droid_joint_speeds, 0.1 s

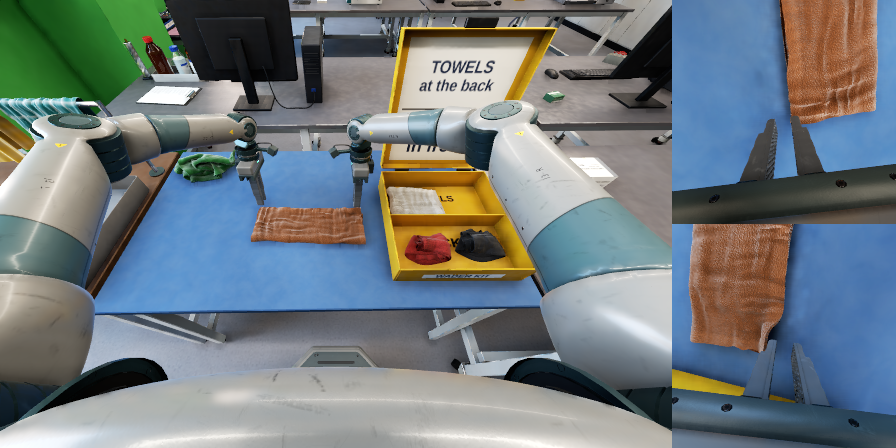R joints 86 12 -112 63 -74 75 -42, 674 -75 38, -20 0 -98, 98 0 -20, 22. L joints 86 31 -110 66 -78 77 -56, 682 276 38, -20 0 -98, -98 0 20, 20. Torso joints 743. Base. Head 0 54. Camera 131 1 658, 58 0 -82, 0 -100 0

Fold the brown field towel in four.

[0.12, 0.06, 0.00, 0.21, -0.08, -0.06, 0.15, 0.83, 0.08, 0.04, 0.03, 0.06, -0.01, 0.02, 0.02, 0.84, 0.000, 0.000, 0.000, 0.00, 0.00, 0.00]
